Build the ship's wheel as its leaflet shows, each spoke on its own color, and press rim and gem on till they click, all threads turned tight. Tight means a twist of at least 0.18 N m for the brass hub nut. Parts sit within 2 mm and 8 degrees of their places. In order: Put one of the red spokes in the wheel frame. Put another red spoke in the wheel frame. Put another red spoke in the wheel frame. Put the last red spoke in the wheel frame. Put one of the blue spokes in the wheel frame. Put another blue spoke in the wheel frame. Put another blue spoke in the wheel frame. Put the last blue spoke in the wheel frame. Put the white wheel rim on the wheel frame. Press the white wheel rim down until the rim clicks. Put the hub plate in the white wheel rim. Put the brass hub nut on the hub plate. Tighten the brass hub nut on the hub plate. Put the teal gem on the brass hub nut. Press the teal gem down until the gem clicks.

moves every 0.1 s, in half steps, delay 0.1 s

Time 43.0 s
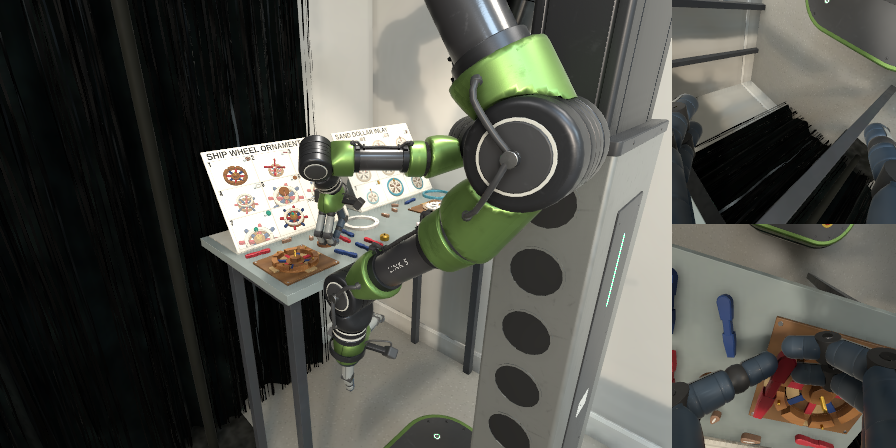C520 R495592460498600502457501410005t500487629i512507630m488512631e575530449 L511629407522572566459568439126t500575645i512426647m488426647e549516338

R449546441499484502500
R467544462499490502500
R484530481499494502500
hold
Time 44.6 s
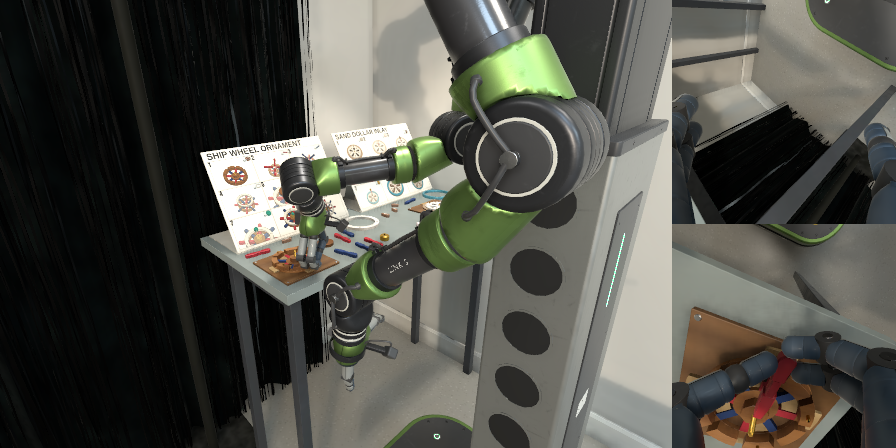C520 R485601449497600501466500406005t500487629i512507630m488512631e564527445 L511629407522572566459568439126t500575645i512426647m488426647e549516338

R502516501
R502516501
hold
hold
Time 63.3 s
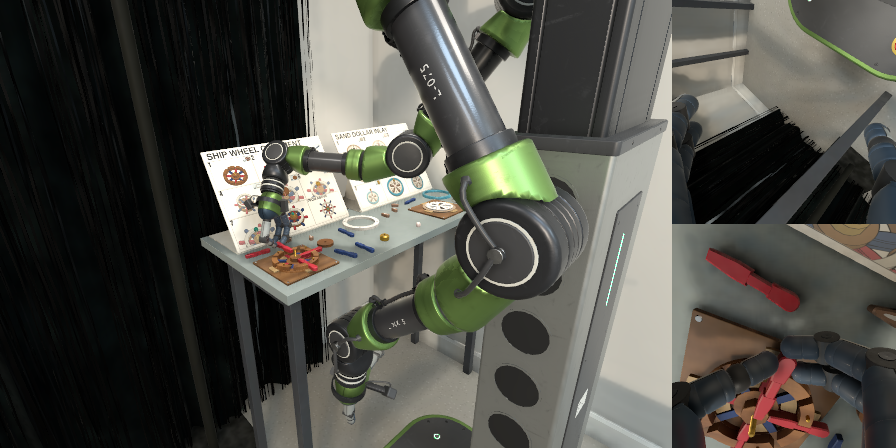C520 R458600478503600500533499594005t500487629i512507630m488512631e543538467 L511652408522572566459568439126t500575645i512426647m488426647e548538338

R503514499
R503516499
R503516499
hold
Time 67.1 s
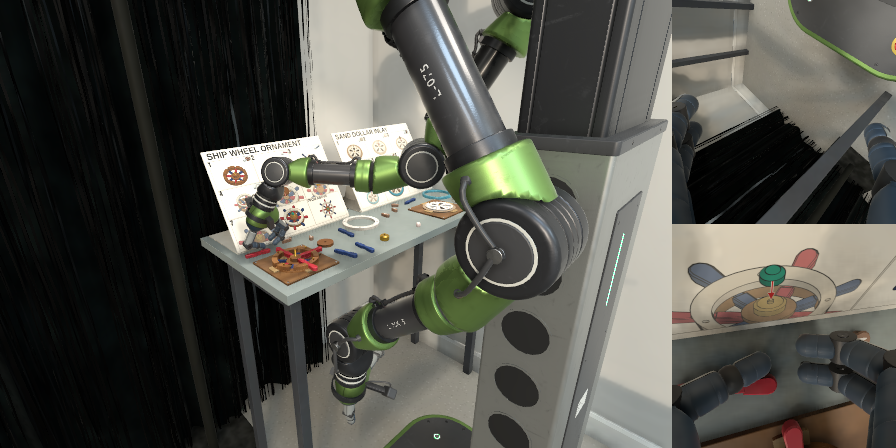C520 R450604489497590543575474560017t500482629i512517631m488517631e549543459 L511652408522572566459568439126t500575645i512426647m488426647e548538338

R515502486
R514498488
R510486492
R505476496
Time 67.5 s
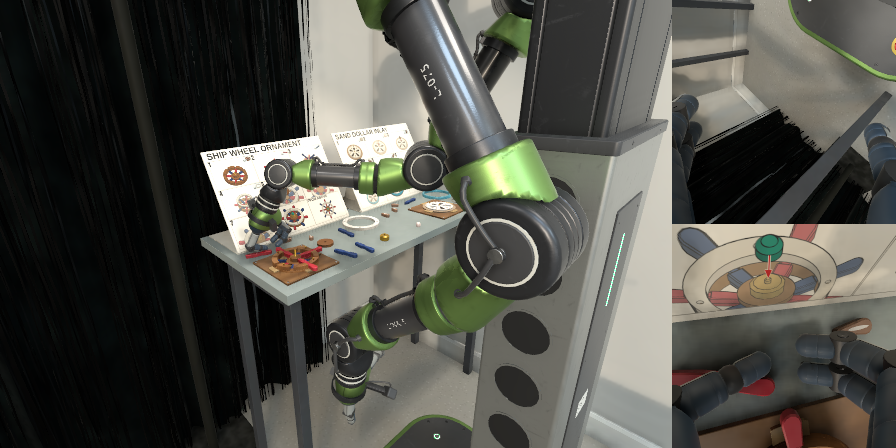C520 R452605487497590543575474560017t500482629i512517631m488517631e551544458 L511652408522572566459568439126t500575645i512426647m488426647e548538338

R503472499
R503476499
R503486499497494501500
R503492495492486498500
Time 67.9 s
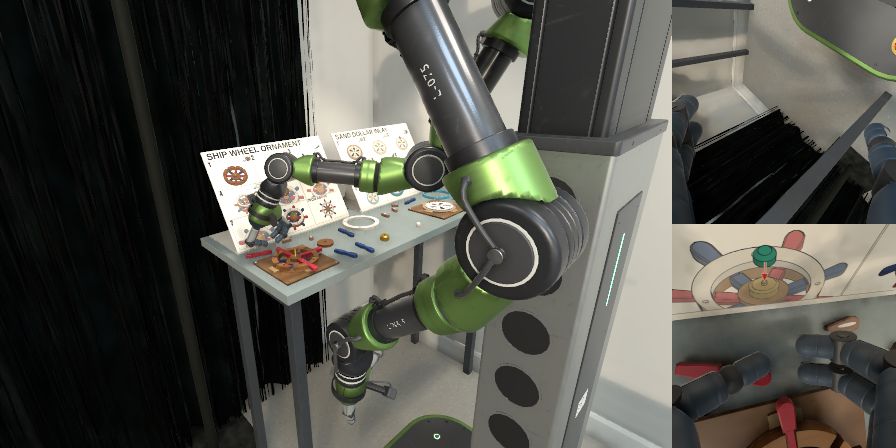C520 R452601487497590542575474561017t500482629i512517631m488517631e552544458 L511652408522572566459568439126t500575645i512426647m488426647e548538338

R502496492485472498500
R502496489477460496500
R504498486470448491500
R505498484468438488500
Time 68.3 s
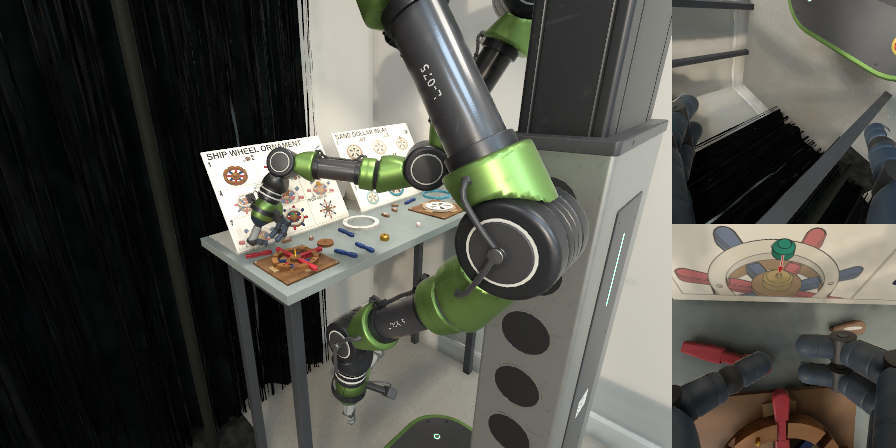C520 R452600485492594533563479574017t500482629i512517631m488517631e552544459 L511652408522572566459568439126t500575645i512426647m488426647e548538338

R503498483465434484500
R501496482465434481500
R500496484469440482500
R501496487475450483500
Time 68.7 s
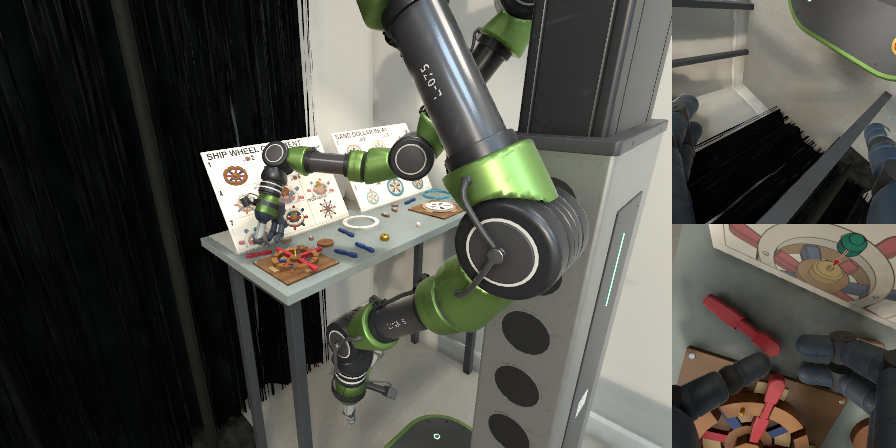C520 R452601482493599511530491595017t500482629i512517631m488517631e545539465 L511652408522572566459568439126t500575645i512426647m488426647e548538338

R502496489483464485500
R501496494490478489500
R503498495494488494500
hold
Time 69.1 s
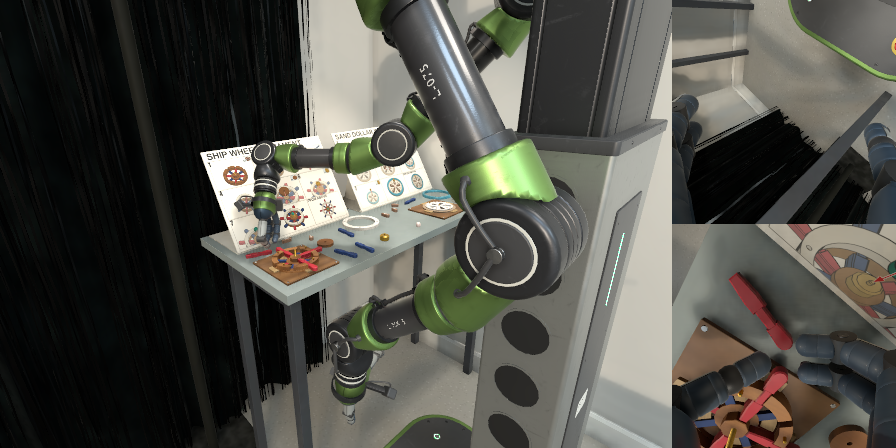C520 R452600480500600501509499600017t500482629i512517631m488517631e535532469 L511652408522572566459568439126t500575645i512426647m488426647e548538338

R503498499
hold
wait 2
R502516501500498500500
R503532502500496500500
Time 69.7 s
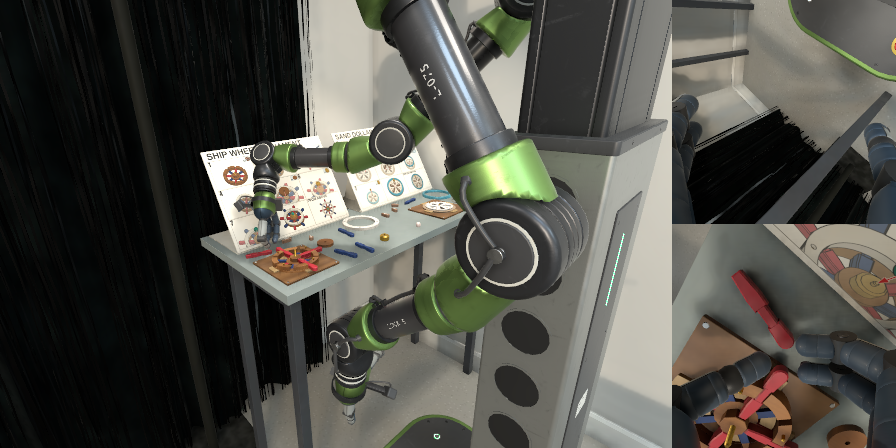C520 R452600480500600500508500600017t500482629i512517631m488517631e534531470 L511652408522572566459568439126t500575645i512426647m488426647e548538338

R504540500
R504534500
R503522499
hold
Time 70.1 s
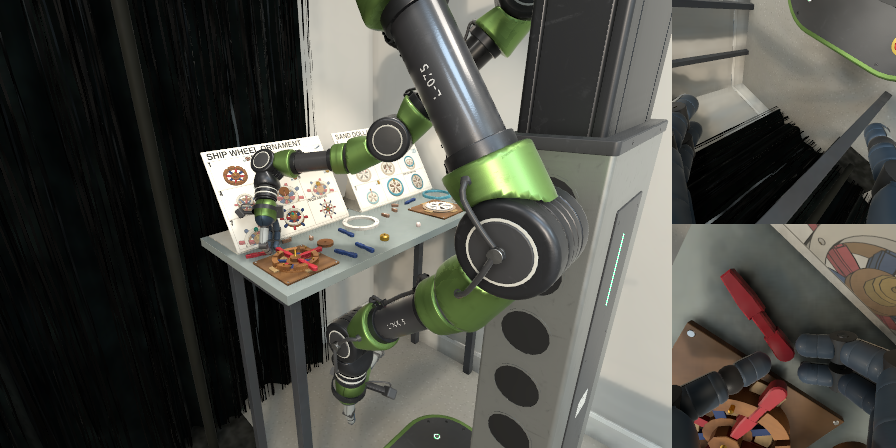C520 R453606480501600500506500600017t500482629i512517631m488517631e533529471 L511652408522572566459568439126t500575645i512426647m488426647e548538338

hold
Rt500499502
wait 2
Rt500503501i500495500m500495500
Rt500504501
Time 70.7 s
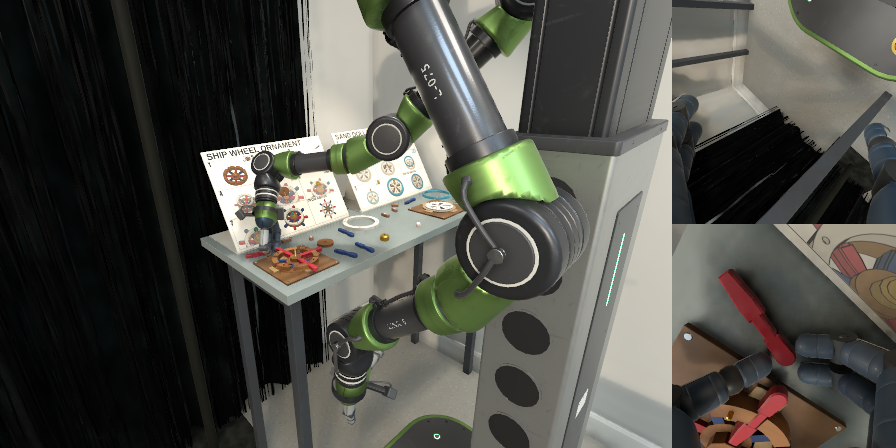C520 R453607480500600500506500600017t500483628i512517631m488517631e532529471 L511652408522572566459568439126t500575645i512426647m488426647e548538338

Ri500495500m500495500
R503504502t500504501i500495500m500495500
Rt500499501i500500499m500495500
Rm500495500
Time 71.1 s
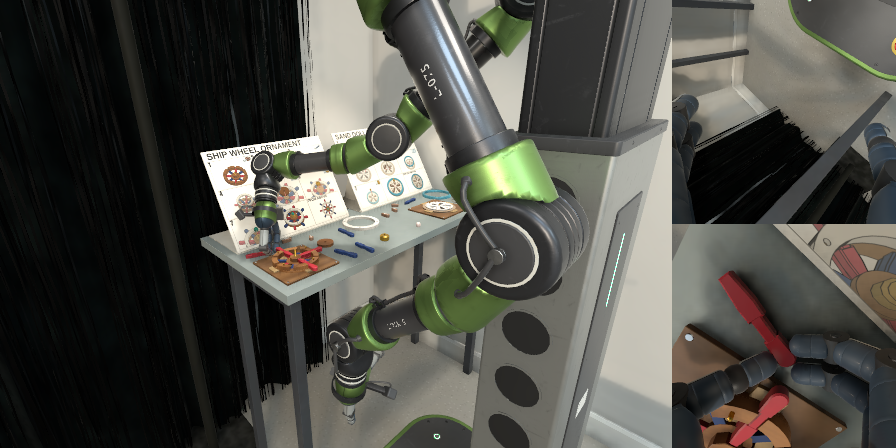C520 R452607480500600500506500600008t500487629i512512631m488511631e532529471 L511652407522572566459568439126t500575645i512426647m488426647e548538338

Rm500495500
Rt500501500i500498499m500500499
Rt500503500i500497500m500500499
hold
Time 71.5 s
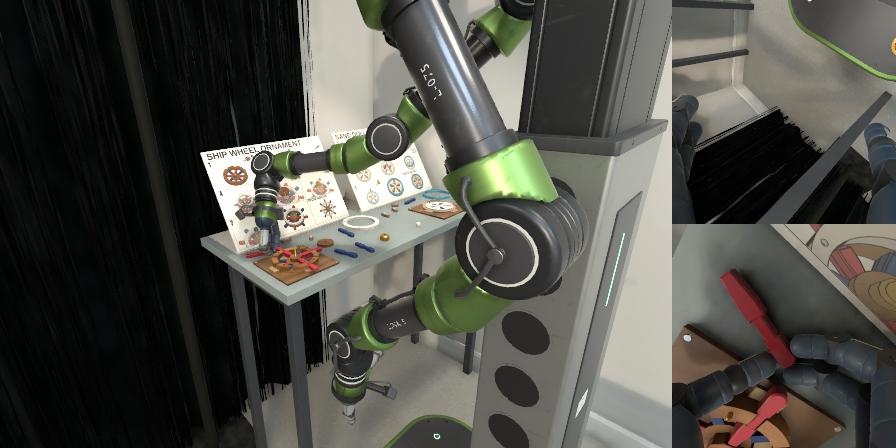C520 R452607480500600500506500600006t500486628i512513630m488506631e532529471 L511652408522572566459568439126t500575645i512426647m488426647e548538338

hold
Ri500497499
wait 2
R504494500
R504484500500498500500
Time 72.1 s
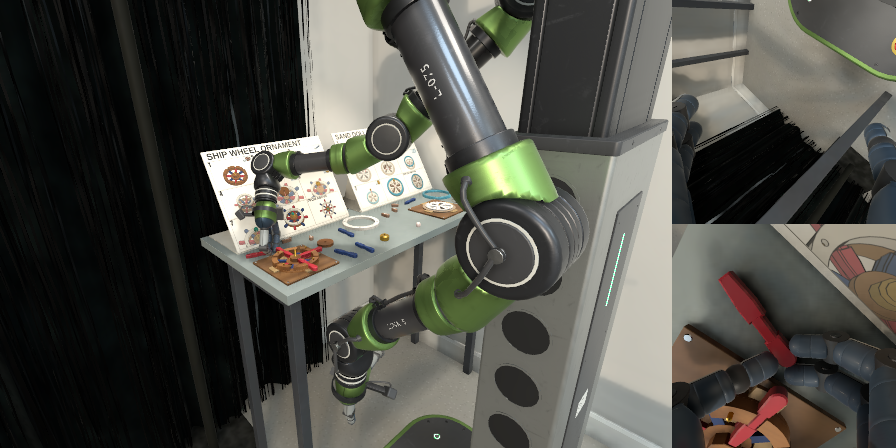C520 R452607480500600500506500600005t500487628i512512631m488507630e532529471 L511652408522572566459568439126t500575645i512426647m488426647e548538338

R504466498500492500500
R501448494502482501500
R505434487504464509500
R506428482506448517500
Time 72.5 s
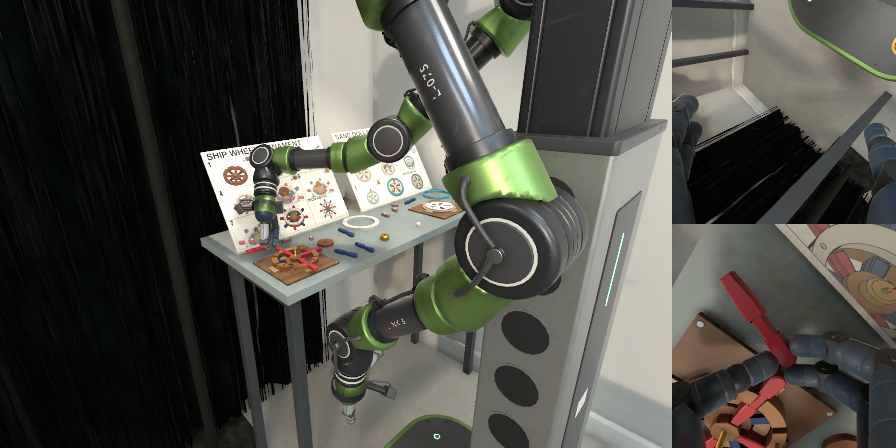C520 R453601480500600500500500600005t500487629i512513631m488507630e533530470 L511652408522572566459568439126t500575645i512426647m488426647e548538338

R508440479510434522500
R509460477512424526500
R511480474521420536500
R511492474527418544500
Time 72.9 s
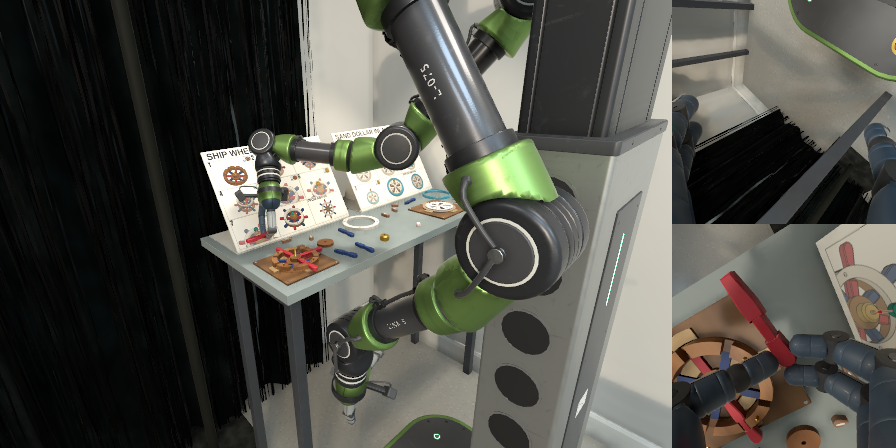C520 R453592477485599503463491593005t500487629i512513631m488507630e537534467 L511652408522572566459568439126t500575645i512426647m488426647e548538338

R512498472532418545500
R510500471533418538500
R509500473536420529500
R506500474538422523500
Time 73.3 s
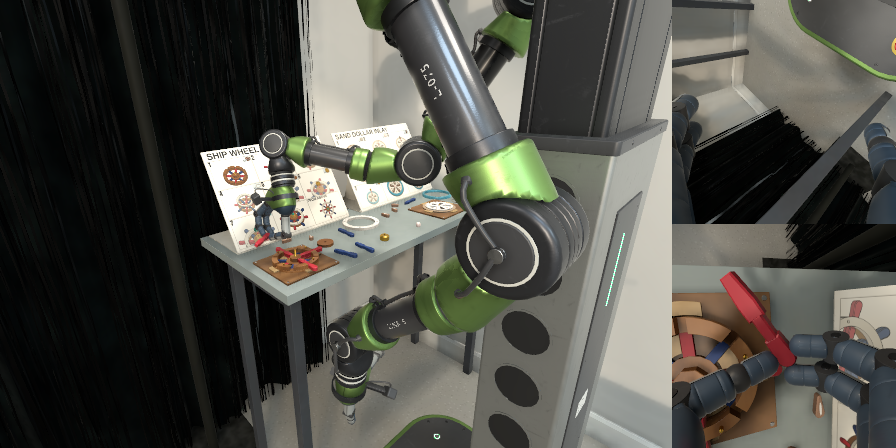C520 R454591472459591506431464562005t500487629i512512631m488507630e547541461 L511652408522572566459568439126t500575645i512426647m488426647e548538338

R506500474540424515500
R506500474540426507500
R506500474539426500500
R505498475540426496500
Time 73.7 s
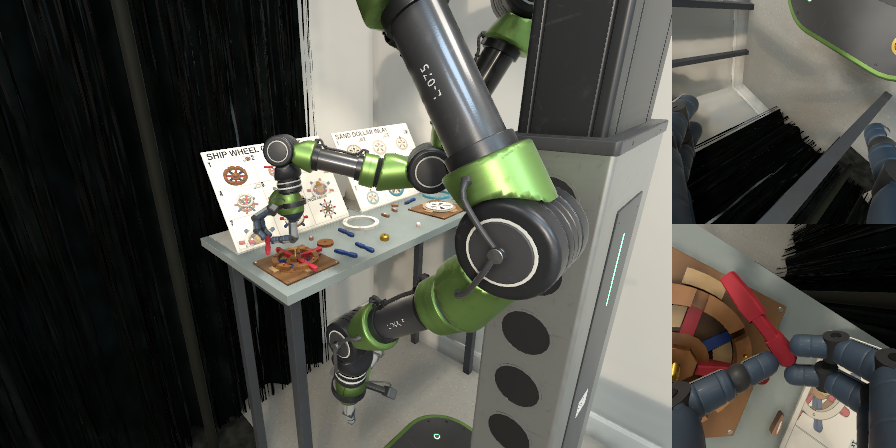C520 R454591468449586505416449517005t500487629i512512631m488507630e553545456 L511652408522572566459568439126t500575645i512426647m488426647e548538338

R506498474540426491500
R506498474541426490500
R504498474539424489500
R504498474537424485500
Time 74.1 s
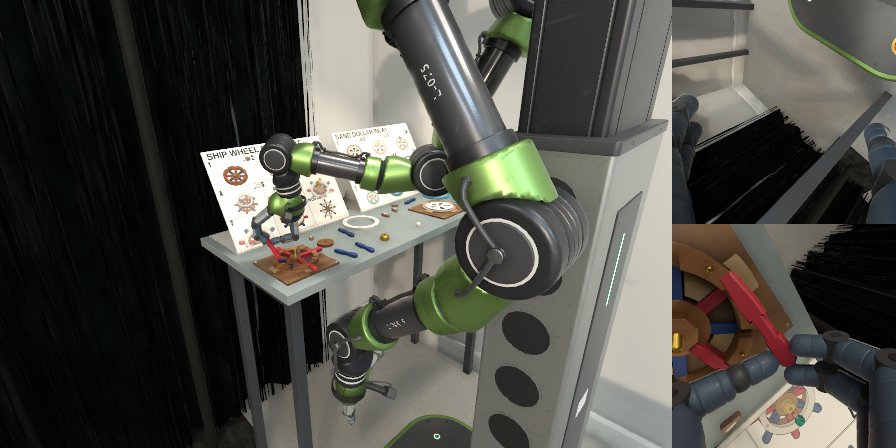C520 R455591464451587503417454469005t500487629i512512631m488507630e553545452 L511652408522572566459568439126t500575645i512426647m488426647e548538338

R504498474535424481500
R504498474532424477500
R504498474532422475500
R504498474528420473500
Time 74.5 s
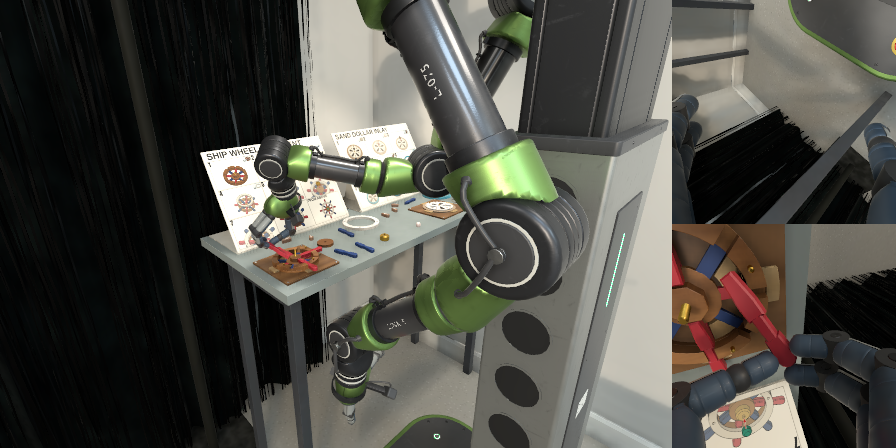C520 R455591459460592500437473428005t500487629i512513631m488507630e552545449 L511652408522572566459568439126t500575645i512426647m488426647e548538338

R503498476526420471500
R503498476524420472500
R501498475521418473500
R504502474518418474500
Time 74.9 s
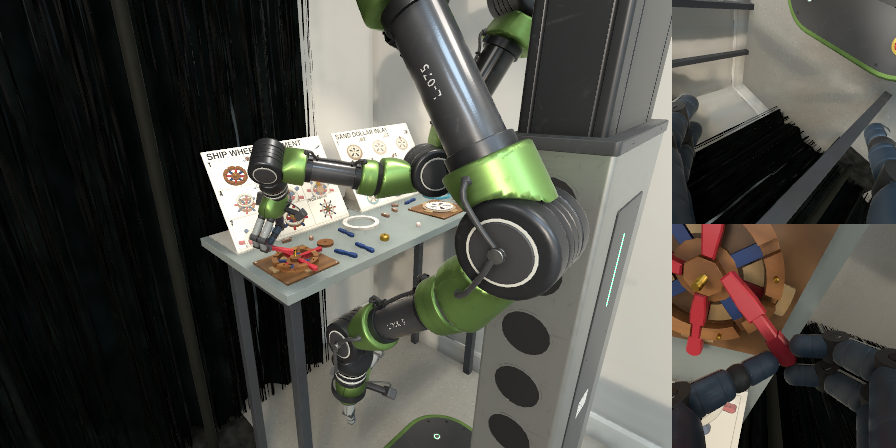C520 R456591455476597499474493404005t500487629i512513631m488507630e550544446 L511652408522572566459568439126t500575645i512426647m488426647e548538338

R503518479514426473500
R502536480509438473500
R501544487505456473500
R500542493503472476500
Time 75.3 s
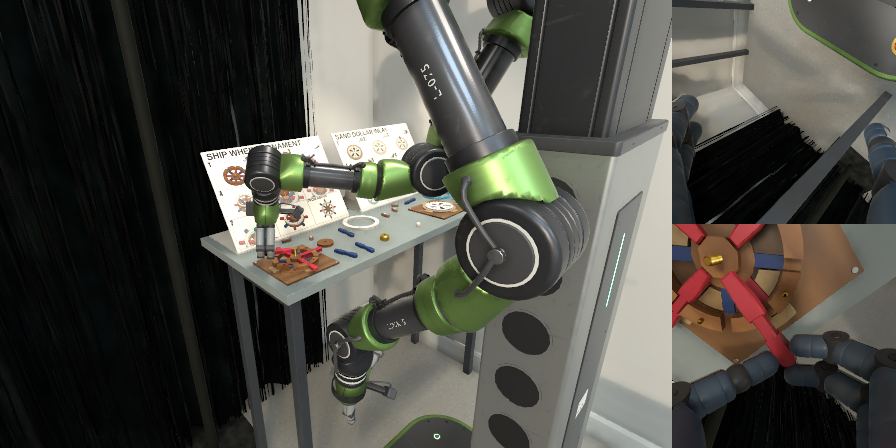C520 R456595451493600500515501401005t500487629i512513631m488507630e549543445 L511652407522572566459568439126t500575645i512426647m488426647e548538338

R502530497501486482500
hold
R503504499499498497500
hold
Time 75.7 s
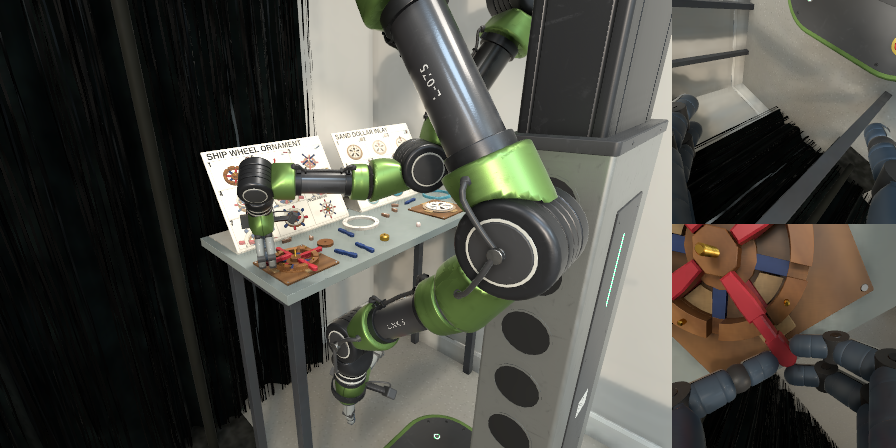C520 R456600451503600500524500403005t500487629i512513631m488507630e545541444 L510652407522572566459568439126t500575645i512426647m488426647e548538338

hold
R502500501503500502500
R501504503506502501500
R502510501
R502514501504500500500
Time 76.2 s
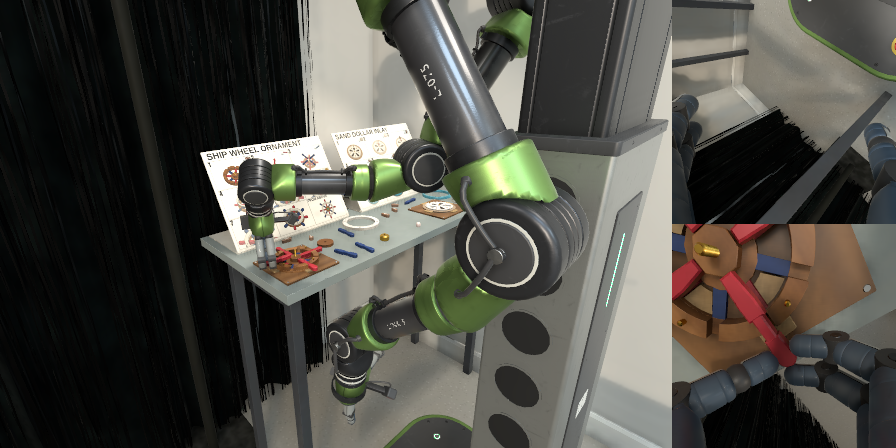C520 R456600451502600502524501403005t500487629i512513631m488507630e545541444 L511652408522572566459568439126t500575645i512426647m488426647e548538338

R502516501
R502516501
hold
hold
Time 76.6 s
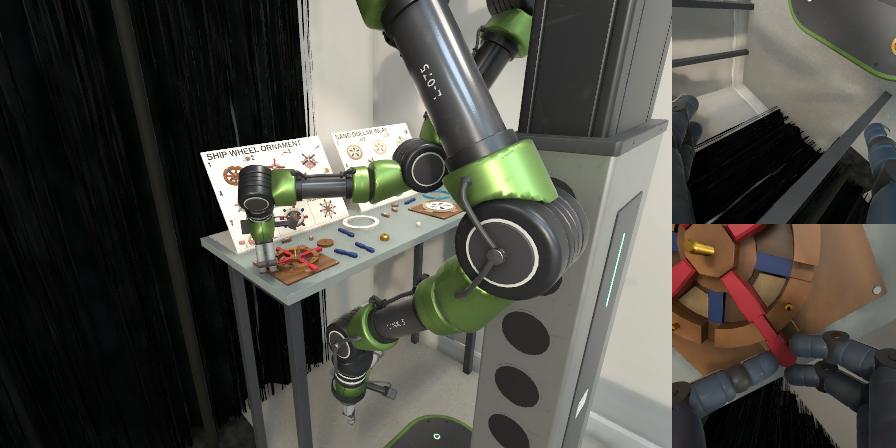C520 R456603451502600503524503403005t500487629i512513631m488507630e544540443 L511652407522572566459568439126t500575645i512426647m488426647e548538338

R503500499
hold
hold
Rt500503499i500496499m500499500
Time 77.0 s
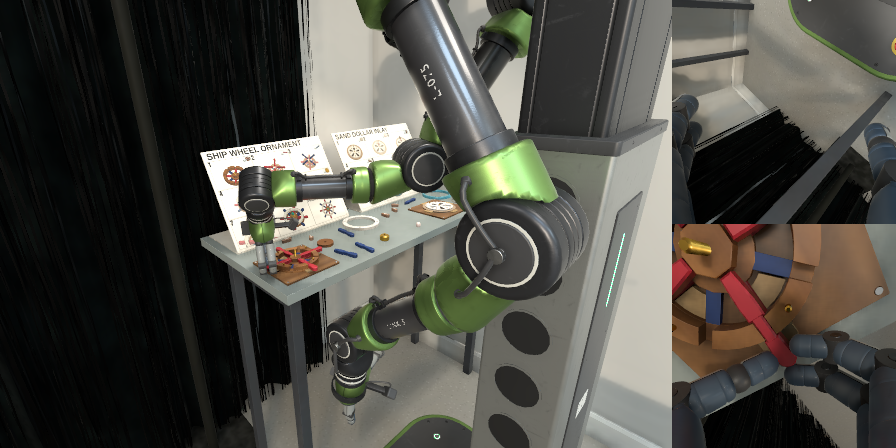C520 R456604451502600503524503403005t500487629i512513631m488507630e544540443 L511652407522572566459568439126t500575645i512426647m488426647e548538338

Rt500502499i500497499
R502498501t500501500i500499500
R502496501t500499500i500501500m500501500
R502494501t500497500i500502500m500503500
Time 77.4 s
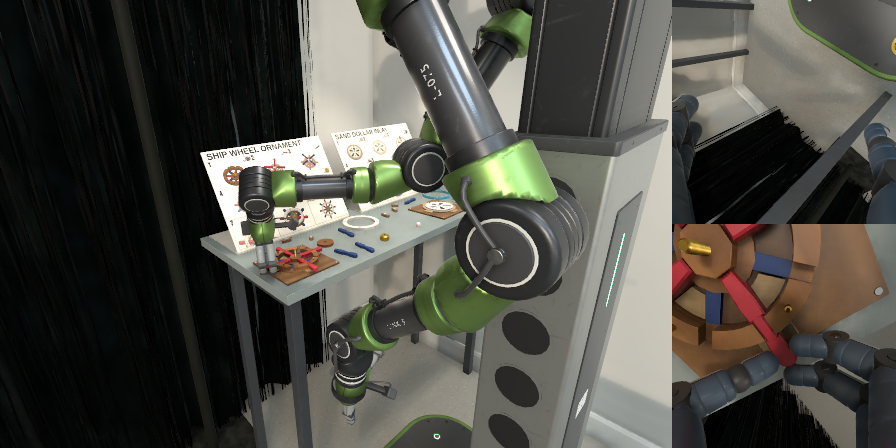C520 R456604451502600503524503403005t500488629i512513632m488506630e544540443 L511652408522572566459568439126t500575645i512426647m488426647e548538338

R503490499t500496500i500504499m500505500
R503478499t500495500i500505499m500505500
R504464500t500497500i500503499m500507500
R514444504500504500500i500501500m500506501
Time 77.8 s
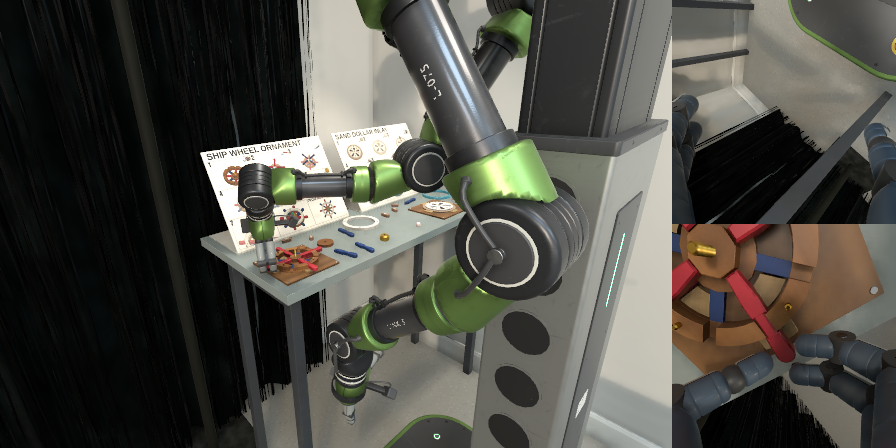C520 R456601451502600503524503403014t500483629i512517631m488511630e545541443 L511652408522572566459568439126t500575645i512426647m488426647e548538338

R531434511500506500500
R558446521500512500500
R582468530497516501500
R607488539497520501500m500501500
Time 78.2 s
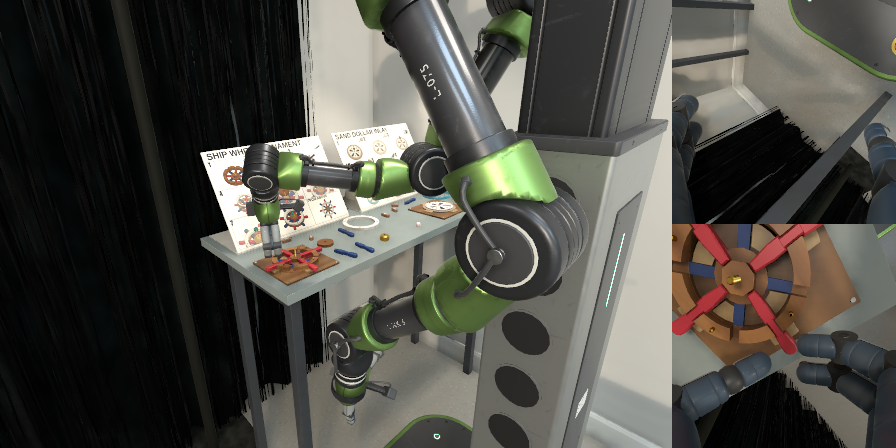C520 R462592453502600503520503402017t500482629i512517631m488516631e548543444 L511652407522572566459568439126t500575645i512426647m488426647e548538338

R622496545497524501500
R633500547497526501500
R636500549497526501500
R636502549497526501500
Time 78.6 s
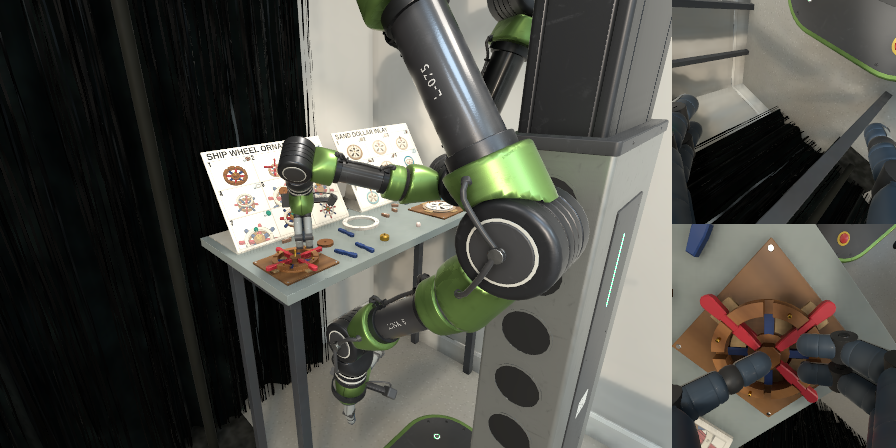C520 R482591460501600501506501400018t500482629i512517631m488517631e565550447 L511652408522572566459568439126t500575645i512426647m488426647e548538338

R633506547499526502500
R619522543500522500500
R600538536500520500500
R571544526500514500500
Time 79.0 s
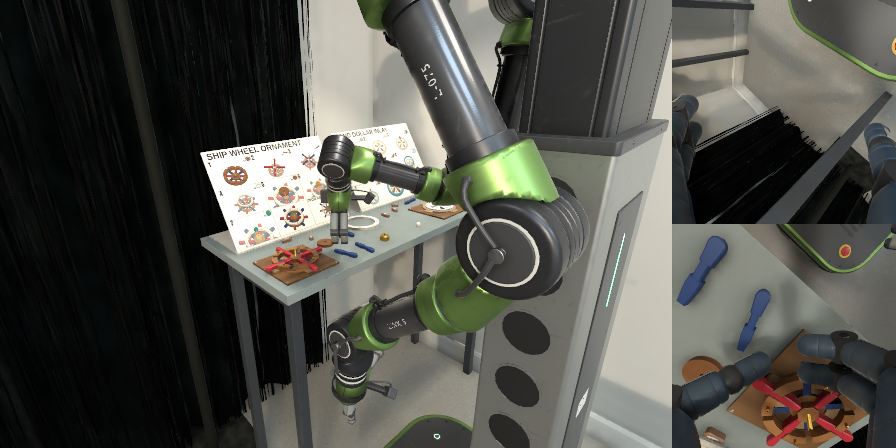C520 R503593468500600500492500400018t500482629i512517631m488517631e584554450 L511652408522572566459568439126t500575645i512426647m488426647e548538338

R546538516
R524524507500504500500
hold
hold
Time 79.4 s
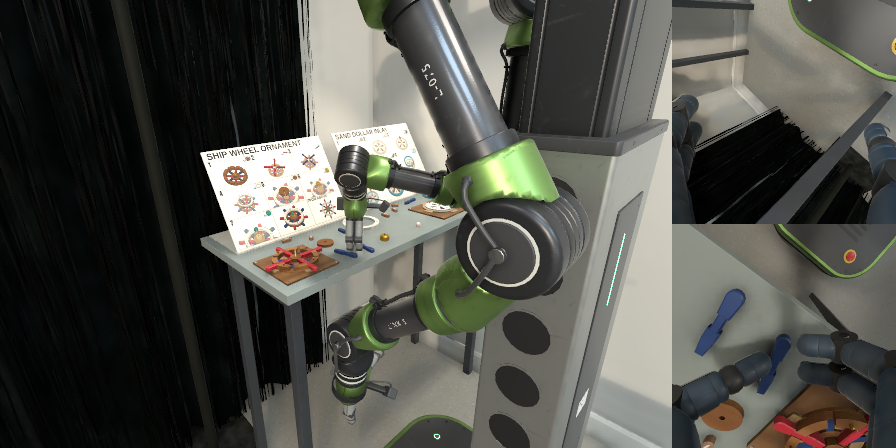C520 R511599470499600500487500401018t500482629i512517631m488517631e594554450 L511651408522572566459568439126t500575645i512426647m488426647e548538338

hold
hold
R499520502
R499538502
R499546502500502500500
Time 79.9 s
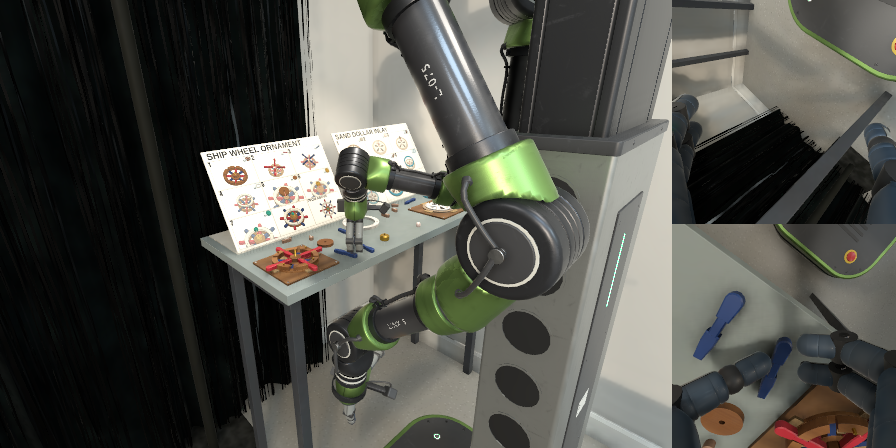C520 R511601471500600500487500401018t500482629i512517631m488517631e594554450 L511652408522572566459568439126t500575645i512426647m488426647e548538338

R502540501
R502526501
R502512501500500500500
hold
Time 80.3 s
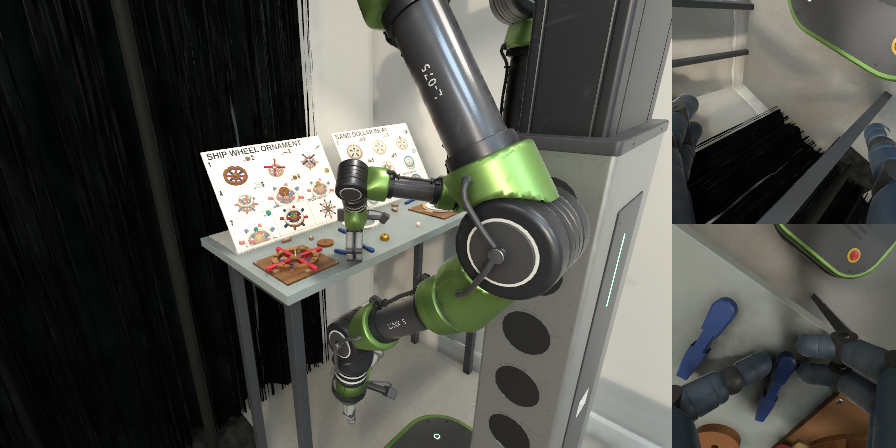C520 R511606471499600500486500401017t500483628i512517631m488517631e594554450 L511651408522572566459568439126t500575645i512426647m488426647e548538338

Ri500499500
Rt500499502
hold
R501506498t500503502i500495500m500495500
Rt500503501i500495500
Rt500504501i500495500m500495500
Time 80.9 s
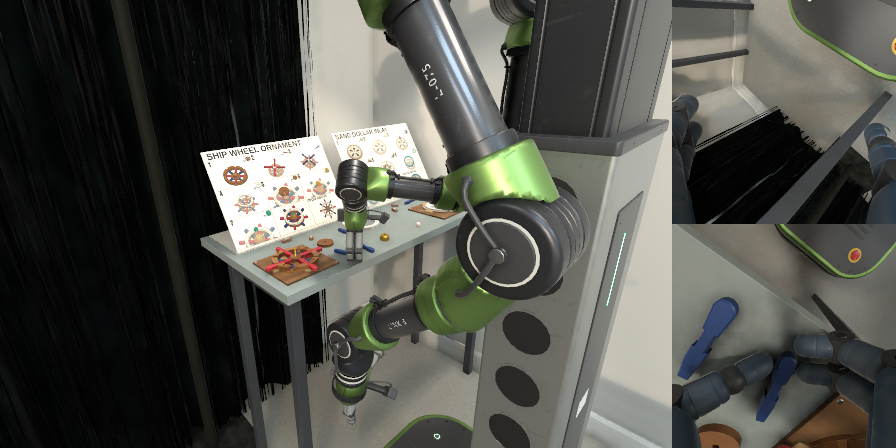C520 R511606471500600500486500401013t500484629i512515631m488515631e594554450 L511652408521572566459568439126t500575645i512426647m488426647e548538338

Rt500504501i500495500m500495500
Rt500499501i500495500m500499500
Ri500495500
Ri500495500m500500499
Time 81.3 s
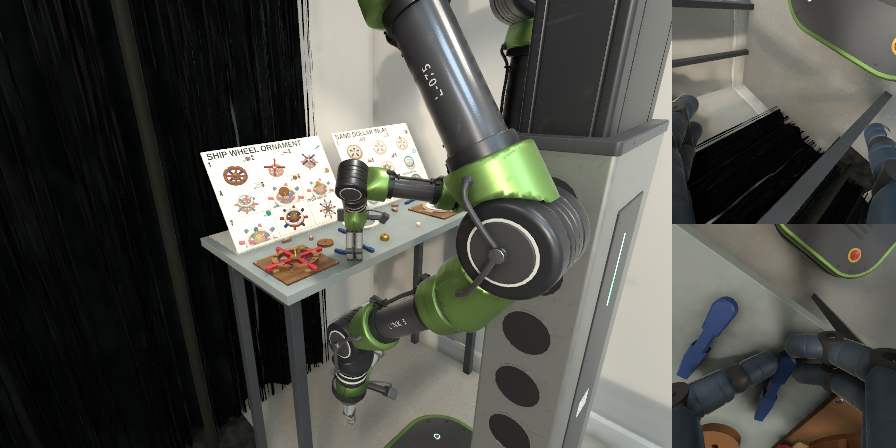C520 R511606471500600500486500401007t500486629i512509631m488512631e594554450 L511652408521572566459568439126t500575645i512426647m488426647e548538338

Rt500501500i500500499m500498499
Rt500503500m500497499
hold
Rt500502500i500500499
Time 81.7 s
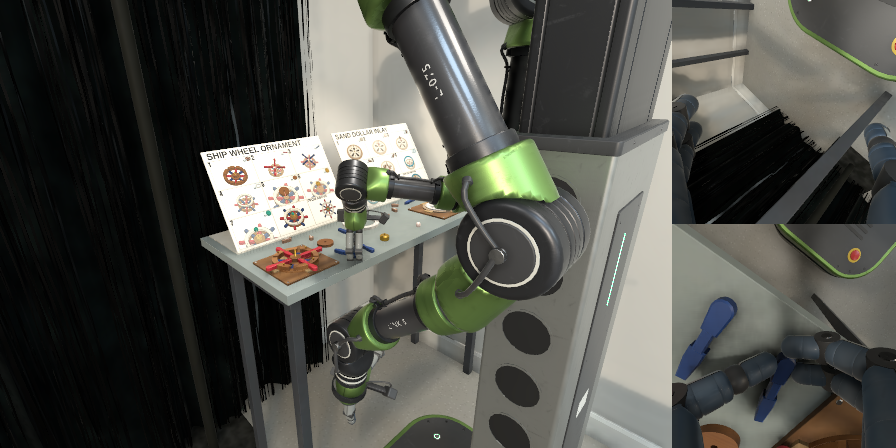C520 R511607471500600500486500401005t500487628i512507630m488512631e594554450 L511652408521572566459568439126t500575645i512426647m488426647e548538338

Ri500499500
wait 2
R503496499
R501484498
R493466496500494500500
R484450492500486500500
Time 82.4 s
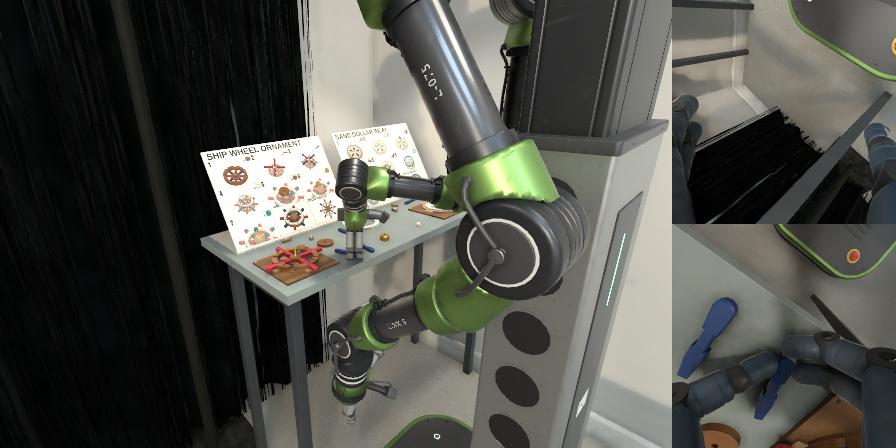C520 R511605471500600500487500401005t500487629i512507630m488512631e594554450 L511652408522572566459568439126t500575645i512426647m488426647e548538338

R468434488499472502500
R455428482499460502500
R440440476498446503500
R431464471498440503500
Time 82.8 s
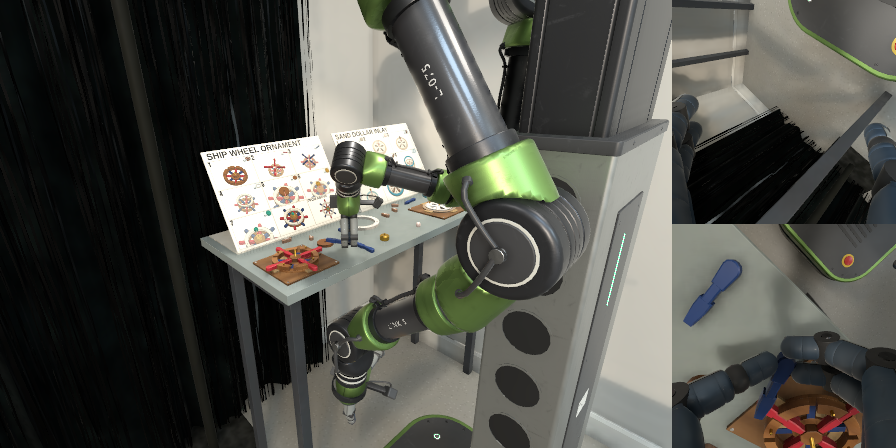C520 R505595469499600499503499400005t500487629i512507630m488512631e591554450 L511651408522572566459568439126t500575645i512426647m488426647e548538338

R436500471498442503500
R444528476498452503500
R462544482498464503500
R476544490498478503500
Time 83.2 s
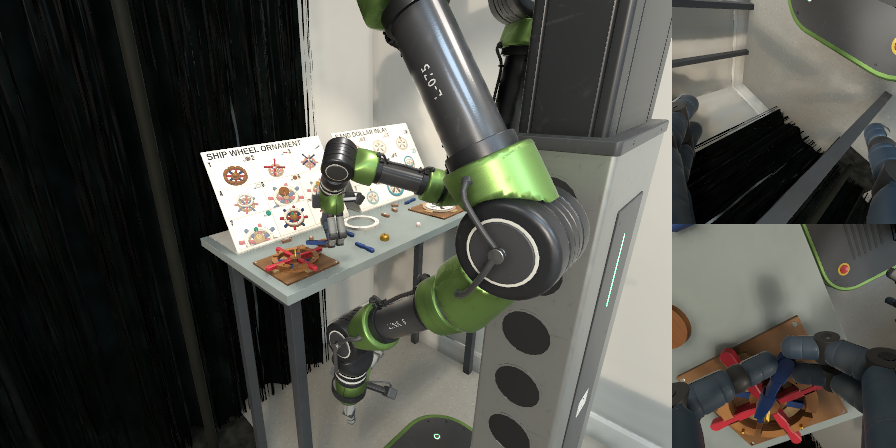C520 R494595464499600498534498406005t500487629i512507630m488512631e586554450 L511652407522572566459568439126t500575645i512426647m488426647e548538338

R489530496499488502500
R497516498
hold
hold
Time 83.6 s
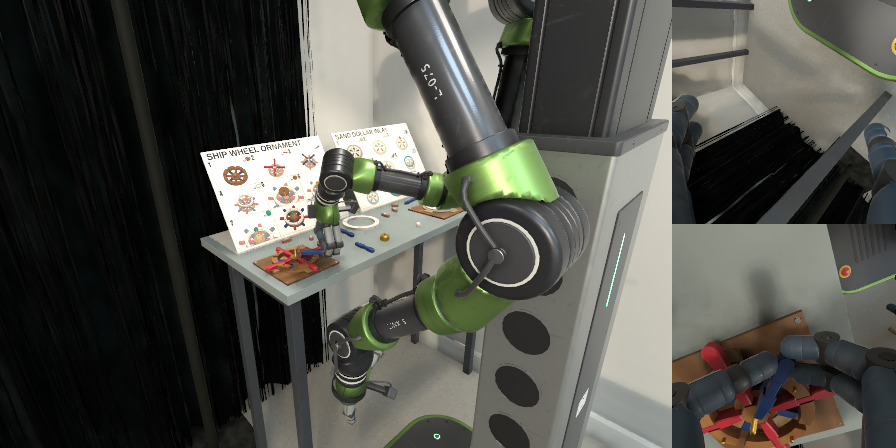C520 R492600463498600497541498409005t500487629i512507630m488512631e586554450 L511651408522572566459568439126t500575645i512426647m488426647e548538338

hold
R500502500501500503500
R500504500
R500510500
R500516500502502501500
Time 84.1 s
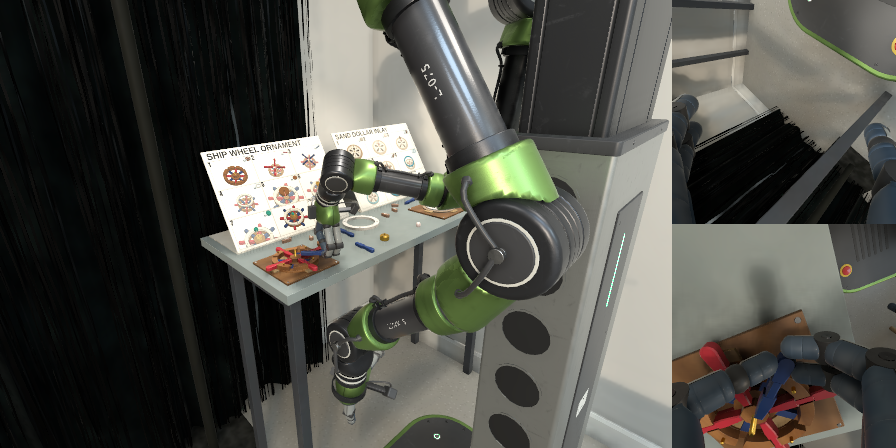C520 R492600463497600497542499409005t500487629i512507630m488512631e586554450 L511652408522572566459568439126t500575645i512426647m488426647e548538338

R500518500
R500516500
R502510501
hold
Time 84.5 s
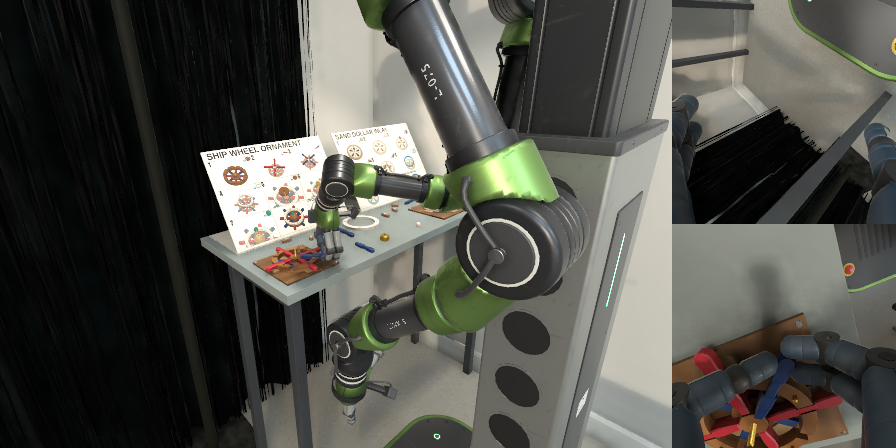C520 R492603463497600498541499409005t500487629i512507630m488512631e586554450 L511652408522572566459568439126t500575645i512426647m488426647e548538338

R503502499
hold
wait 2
R500498500
R500496500t500501500m500499500
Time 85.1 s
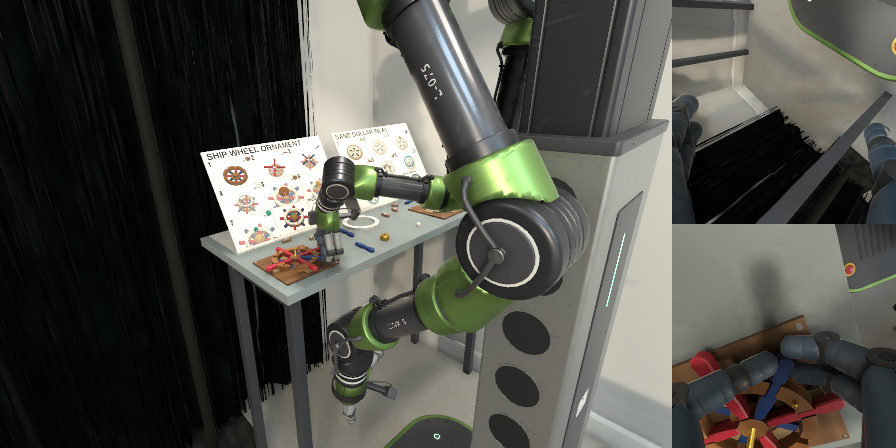C520 R492604463497600498541499409005t500487629i512507630m488512631e587554450 L511652408522572566459568439126t500575645i512426647m488426647e548538338

R500494500t500499500i500501500m500501500
R502490501t500498500i500503500m500502500
R502478501t500496500i500504500m500504500
R503464502t500496500i500505500m500504500
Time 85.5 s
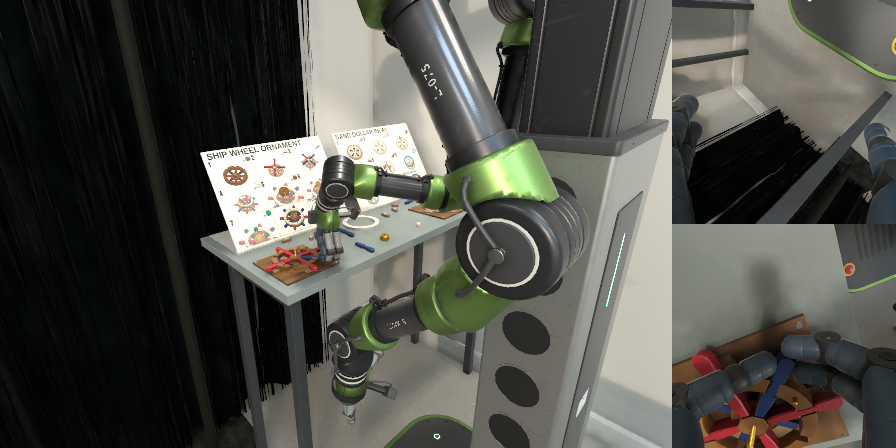C520 R492603463497600498541499409007t500486629i512507630m488513631e587554450 L511652408522572566459568439126t500575645i512426647m488426647e548538338

R513446505500508500500i500507500
R528436512500522500500t500499500m500502499
R553448525501542498500
R578468537500560496500i500502501
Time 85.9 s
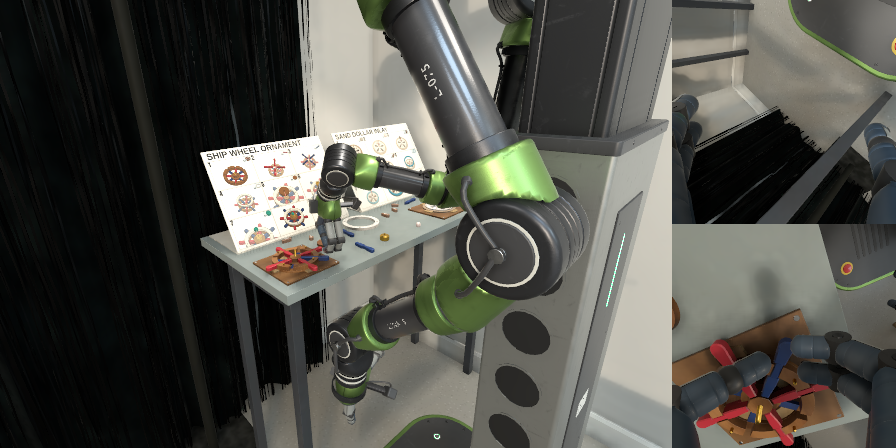C520 R494595464496600498537500407016t500482629i512514630m488517631e587554450 L511652408522572566459568439126t500575645i512426647m488426647e548538338

R601488549500578496500
R613502553500588496500i500501501
R609522551500584496500
R594540545500574496500t500500501m500499500
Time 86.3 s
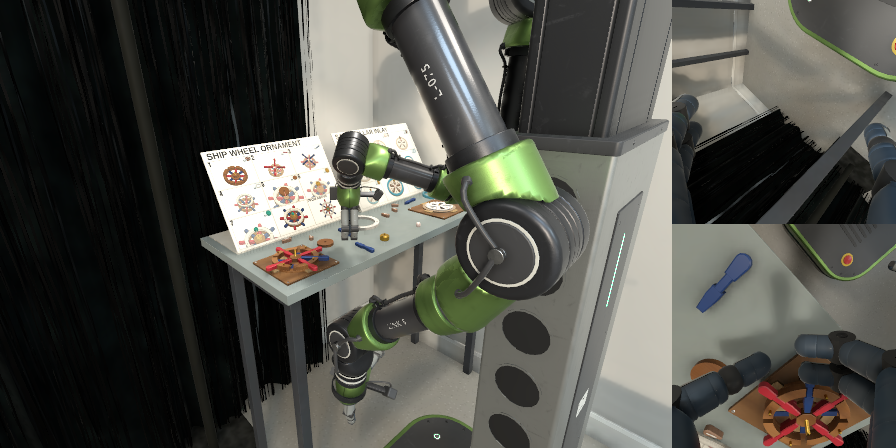C520 R508591471497600499498499400017t500482629i512516631m488517630e593554450 L511652408522572566459568439126t500575645i512426647m488426647e548538338

R568544534500554496500
R545538522500536496500
R523524512
hold
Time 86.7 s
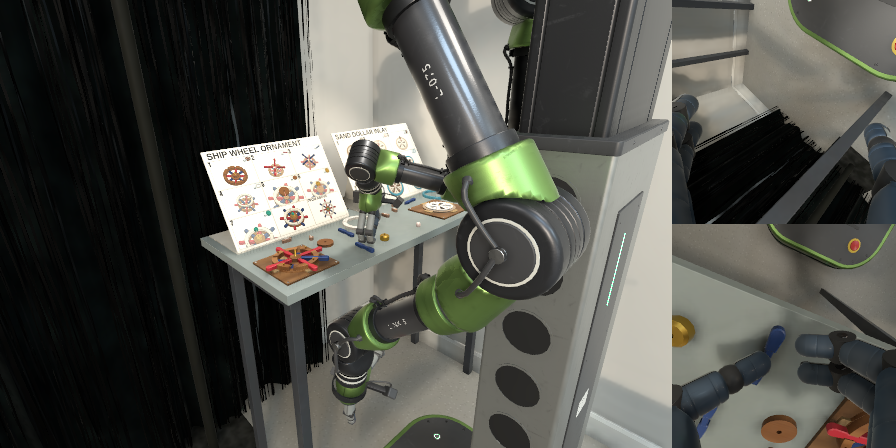C520 R521598477499600500463499407017t500482630i512516631m488517630e600554449 L511651408521572566459568439126t500575645i512426647m488426647e548538338

hold
hold
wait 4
R498500499
hold
